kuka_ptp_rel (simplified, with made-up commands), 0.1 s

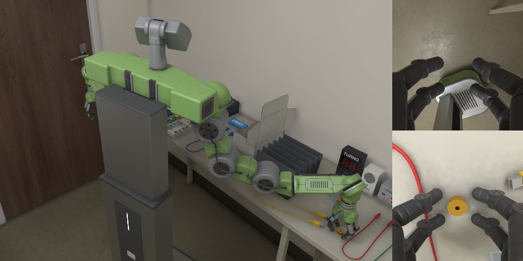R joints 66 18 43 40 45 -120 -99, 322 -682 18, 10 -3 -99, 26 96 0, 34, tips 18 -25 146, 18 25 146, -18 25 146, -18 -25 146. L joints 70 -7 86 31 55 -141 138, 234 621 107, 0 0 -100, 90 -44 0, 33, tips 18 25 147, 18 -25 147, -18 -25 147, -18 25 147. Torso joints 669. Base. Camera -912 -835 1198, 68 48 -55, 59 -81 2

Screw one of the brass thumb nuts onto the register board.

R: PTP_REL {A1 -0.19, A2 0.67, A3 -0.54, A4 -0.30, A5 -0.04, A6 0.16, A7 -0.90}
R: GRIP(34.4)
L: GRIP(33.5)
